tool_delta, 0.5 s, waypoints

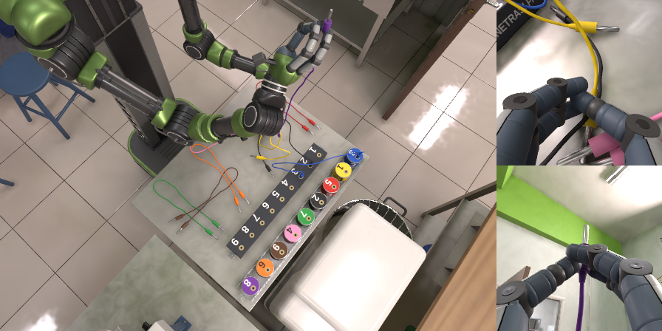R 145 568 486, 51 -84 16, 12 -11 -99, 0, tips 0 -7 143, 12 -3 142, -12 14 147. L 75 1346 623, 8 58 -81, -93 33 14, 0, tips 0 0 142, 12 -1 145, -12 -1 145. Base. Camera 1369, 1 94 33, 100 -1 0

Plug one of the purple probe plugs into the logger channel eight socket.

R537507551499503499500t500516491i500491495m500475489 L500500500t500484491i500515492m500516491 B500500500
